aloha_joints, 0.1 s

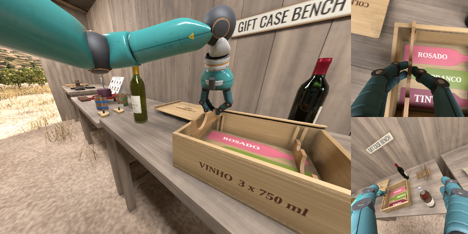R joints 32 89 58 136 -76 97 -17, 290 -305 510, 87 24 -43, 4 -91 -42, 126, tips 0 -75 146, 12 74 147, -12 74 147. L joints 67 56 -48 102 -122 92 -26, 550 237 135, 37 10 -92, 19 -98 -3, 2, tips 0 10 146, 12 -9 146, -12 -10 146. Torso joints 481. Base. Head 44 21. Camera 175 65 256, 67 65 -35, 70 -72 0
[1.172, 0.976, -0.834, 1.782, -2.122, 1.612, -0.456, 0.02, 0.000, 0.010, 0.146, 0.012, -0.009, 0.146, -0.012, -0.010, 0.146, 0.563, 1.545, 1.005, 2.377, -1.319, 1.689, -0.298, 1.00, 0.000, -0.075, 0.146, 0.012, 0.074, 0.147, -0.012, 0.074, 0.147, 0.481, 0.000, 0.000, 0.000, 0.771, 0.358]

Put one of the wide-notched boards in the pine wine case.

[1.150, 0.981, -0.843, 1.816, -2.175, 1.587, -0.421, 0.00, 0.000, -0.005, 0.138, 0.012, 0.007, 0.139, -0.012, 0.001, 0.142, 0.563, 1.546, 1.003, 2.377, -1.320, 1.687, -0.299, 1.00, 0.000, -0.075, 0.146, 0.012, 0.074, 0.147, -0.012, 0.074, 0.147, 0.481, 0.000, 0.000, 0.000, 0.769, 0.358]
